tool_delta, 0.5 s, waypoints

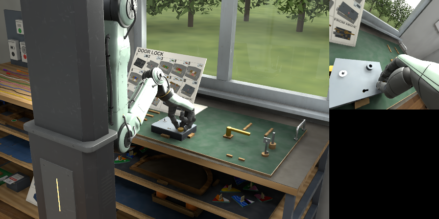R 77 669 1495, 1 100 1, 96 -1 27, 3, tips 30 45 146, 30 63 148, 9 72 150, -13 52 67. Base. Camera 735, 0 37 93, 100 -1 0

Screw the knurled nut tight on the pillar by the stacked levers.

R496500500501499494503t500498499i500502500m499502499r500499500 B500500500
